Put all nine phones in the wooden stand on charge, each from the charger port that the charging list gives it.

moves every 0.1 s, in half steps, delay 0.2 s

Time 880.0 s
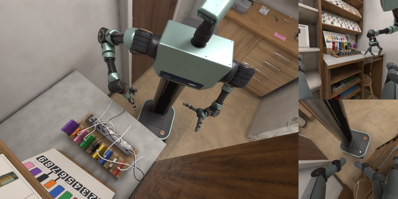C564 R501737365546587517514512402060t500486645i512604628m488522647e458665429 L597726327406480472471505595126t500596632i512397628m488397628e667673388

R510574497444466518500
R503572503449464529500
R496566508455464537500
R486564509463462543500
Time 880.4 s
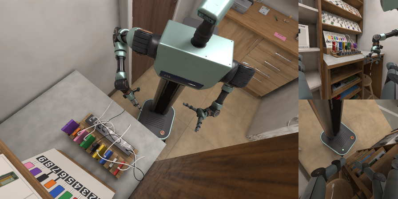C564 R505754362541590489538472412060t500486645i512604628m488522647e478669441 L597726327406480472470505595126t500596632i512397628m488397628e667673388

R480562507472460547500
R469564500480460551500
R462566498488460551500
R466566503495456551500
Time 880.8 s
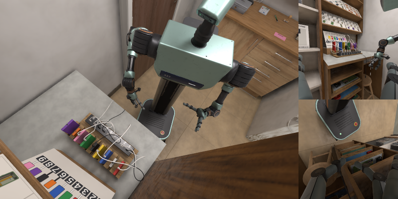C564 R502768363519594471570467437060t500486645i512604628m488522647e500671446 L597726327406480472470505595126t500596632i512397628m488397628e667673388

R472570510498452548500
R478570511502450543500
R480572504505448537500
R471560475505462525500
